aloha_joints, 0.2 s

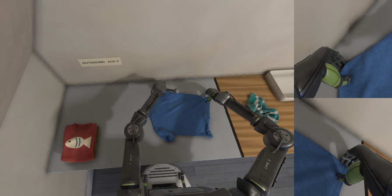R joints 106 45 -122 81 73 -50 59, 624 -317 15, -2 0 -100, 98 -22 -2, 31, tips 15 24 125, 21 70 126, 4 70 125, -12 70 122, -28 72 109. L joints 86 0 -84 35 69 -57 26, 699 2 16, -4 0 -100, -97 24 3, 35, tips 15 -21 124, 21 -72 126, 4 -72 125, -12 -72 122, -28 -75 110. Torso joints 262. Base. Camera 181 147 920, 46 -3 -89, -6 -100 0
[1.498, -0.006, -1.474, 0.619, 1.202, -1.000, 0.453, 0.37, 0.015, -0.021, 0.124, 0.021, -0.072, 0.126, 0.004, -0.072, 0.125, -0.012, -0.072, 0.122, -0.028, -0.075, 0.110, 1.858, 0.789, -2.125, 1.415, 1.277, -0.864, 1.030, 0.33, 0.015, 0.024, 0.125, 0.021, 0.070, 0.126, 0.004, 0.070, 0.125, -0.012, 0.070, 0.122, -0.028, 0.072, 0.109, 0.262, 0.000, 0.000, 0.000]

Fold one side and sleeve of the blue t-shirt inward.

[1.492, -0.013, -1.474, 0.604, 1.203, -0.995, 0.445, 0.37, 0.015, -0.021, 0.124, 0.021, -0.072, 0.126, 0.004, -0.073, 0.125, -0.013, -0.073, 0.122, -0.028, -0.075, 0.110, 1.852, 0.788, -2.127, 1.412, 1.273, -0.860, 1.033, 0.33, 0.015, 0.024, 0.125, 0.021, 0.070, 0.126, 0.004, 0.069, 0.125, -0.012, 0.070, 0.122, -0.027, 0.072, 0.109, 0.262, 0.000, 0.000, 0.000]
